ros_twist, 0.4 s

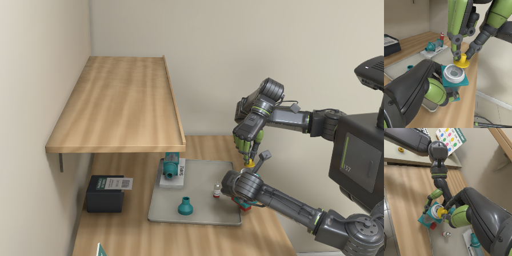R 451 -84 1028, 0 -1 -100, 88 47 -1, 1, tips 17 36 124, 18 59 126, 6 45 63, -10 43 56, -22 42 51. L 458 -74 931, -63 -40 -67, -48 88 -8, 40, tips 21 -18 124, 20 -74 126, 4 -72 126, -13 -61 120, -27 -66 110. Base. Camera 1017 972 1597, -31 -87 -37, -95 32 4

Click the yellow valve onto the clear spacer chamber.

right_twist: {linear: {x: 0.094, y: -0.031, z: 0.021}, angular: {x: 0.02, y: -0.05, z: 0.10}}
right_gripper: {position: 0.000}
right_thumb: {thumb_x: 0.000, thumb_y: 0.000, thumb_z: 0.000}
right_index: {index_x: 0.000, index_y: 0.000, index_z: 0.000}
right_middle: {middle_x: 0.000, middle_y: 0.000, middle_z: 0.000}
right_ring: {ring_x: 0.000, ring_y: 0.000, ring_z: 0.000}
right_little: {little_x: 0.000, little_y: 0.000, little_z: 0.000}
left_twist: {linear: {x: 0.093, y: -0.036, z: -0.018}, angular: {x: 0.10, y: -0.25, z: -0.21}}
left_gripper: {position: 0.025}
left_thumb: {thumb_x: 0.000, thumb_y: 0.000, thumb_z: 0.000}
left_index: {index_x: 0.000, index_y: 0.000, index_z: 0.000}
left_middle: {middle_x: 0.000, middle_y: 0.002, middle_z: -0.003}
left_ring: {ring_x: 0.002, ring_y: 0.008, ring_z: -0.001}
left_little: {little_x: 0.000, little_y: 0.000, little_z: 0.000}
cmd_vel: {linear: {x: 0.000, y: 0.000}, angular: {z: 0.000}}
